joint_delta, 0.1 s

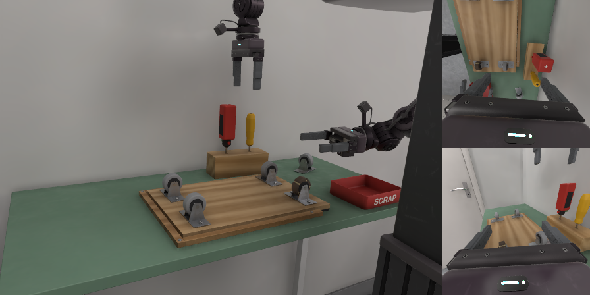R joints 30 49 -97 79 19 51 -141, 354 -77 158, 17 98 -7, 99 -17 2, 110. L joints 93 18 -107 83 -73 7 68, 510 59 298, -2 -3 -100, 100 6 -2, 110. Torso joints 945. Base. Camera -422 479 371, 91 -34 -25, -34 -94 4

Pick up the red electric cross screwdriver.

L511497491498495500510500 B500500500
